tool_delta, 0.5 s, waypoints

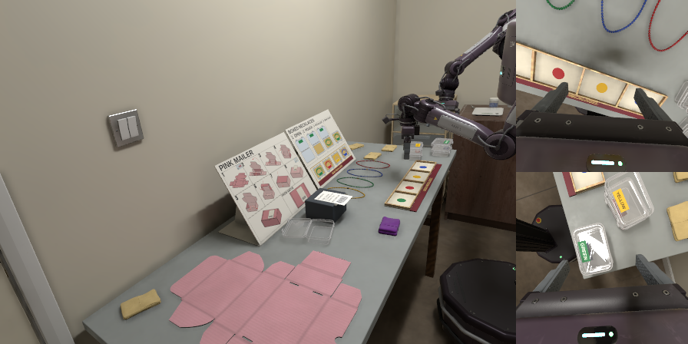R 881 468 1595, -27 92 -29, -67 3 74, 110. L 585 485 1304, 0 100 0, 37 0 93, 110. Base. Camera 605, -4 36 93, 99 11 0

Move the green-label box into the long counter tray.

R505485509494514477500 L500500500500500500500 B500500500
